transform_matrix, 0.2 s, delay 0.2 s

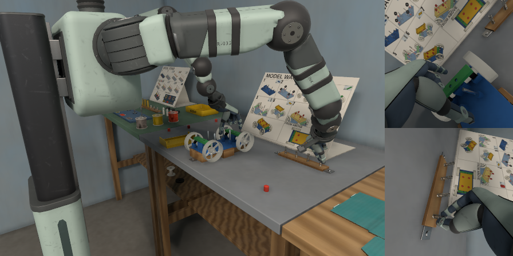R 617 -307 34, 38 -16 -91, 50 87 6, 0, tips 13 29 105, 14 46 106, 5 37 60, -9 33 54. L 511 -3 79, 1 -1 -100, -100 0 -1, 60, tips 12 10 103, 13 -89 104, 6 -37 63, -8 -34 56. Base. Camera -120 -728 374, 51 81 -28, 84 -54 -4
right matrix: -0.781 0.495 0.380 0.617 0.473 0.867 -0.157 -0.307 -0.407 0.057 -0.912 0.034; gripper: 0.000; thumb: 0.013 0.029 0.105; index: 0.014 0.046 0.106; middle: 0.005 0.037 0.060; ring: -0.009 0.033 0.054
left matrix: -0.004 -1.000 0.014 0.511 -1.000 0.004 -0.013 -0.003 0.013 -0.014 -1.000 0.079; gripper: 0.060; thumb: 0.012 0.010 0.103; index: 0.013 -0.089 0.104; middle: 0.006 -0.037 0.063; ring: -0.008 -0.034 0.056
base: 0.000 0.000 0.000

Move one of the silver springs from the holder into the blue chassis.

right matrix: -0.781 0.496 0.380 0.617 0.473 0.867 -0.157 -0.307 -0.407 0.057 -0.912 0.040; thumb: 0.013 0.032 0.104; index: 0.014 0.044 0.105
left matrix: -0.039 -0.999 -0.021 0.504 -0.999 0.039 -0.005 0.004 0.006 0.020 -1.000 0.088; index: 0.013 -0.088 0.104; middle: 0.006 -0.037 0.062
